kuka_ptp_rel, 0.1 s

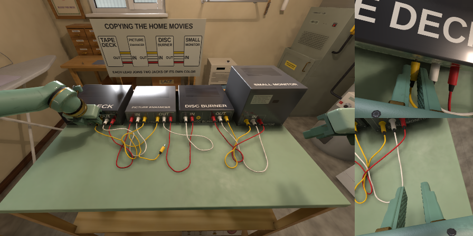R joints 136 90 -109 134 113 -100 74, 425 -378 174, 45 -1 -89, 0 -100 1, 22. L joints 114 55 -120 93 -116 59 -153, 613 354 46, 43 -1 -90, -1 -100 0, 12. Torso joints 270. Base. Head 0 41. Camera 177 0 453, 75 0 -66, 0 -100 0

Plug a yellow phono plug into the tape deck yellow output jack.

L: PTP_REL {A1 -0.17, A2 -0.25, A3 0.13, A4 -0.45, A5 0.10, A6 -0.21, A7 -0.04}
L: GRIP(0.3)
